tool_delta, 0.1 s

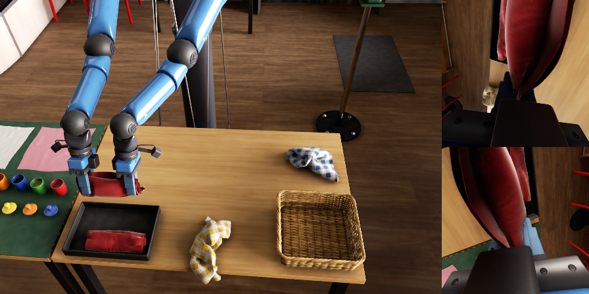R -453 951 760, -2 95 -31, -11 -31 -94, 26. L -312 956 752, -3 96 -29, 9 29 95, 13. Base. Camera 1156, -2 72 70, 100 3 0

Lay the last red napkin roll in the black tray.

R502497507500499499494 L498501507500500500496 B500500500
